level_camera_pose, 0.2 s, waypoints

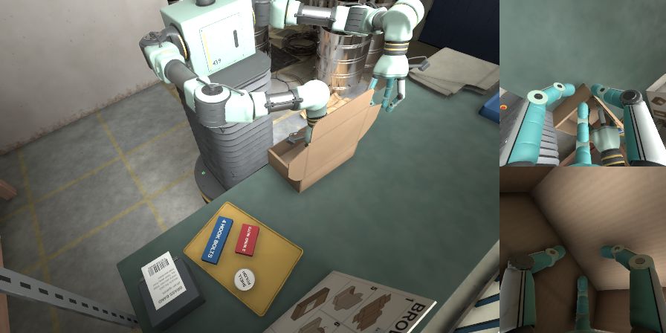R 175 691 543, 17 96 -23, 41 14 90, 62, tips 0 -39 147, 34 19 146, -34 19 147. L 359 560 647, -4 94 -35, 46 -29 -84, 29, tips 0 23 146, 20 -11 147, -20 -11 147. Base. Camera 1503, -8 78 61, 100 10 0
R544673386517596477541514590062t500500500i500500500m500500500 L590640412496594465546471416029t500500500i500500500m500500500 B500500500

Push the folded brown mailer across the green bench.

Lm500500499 B509499500
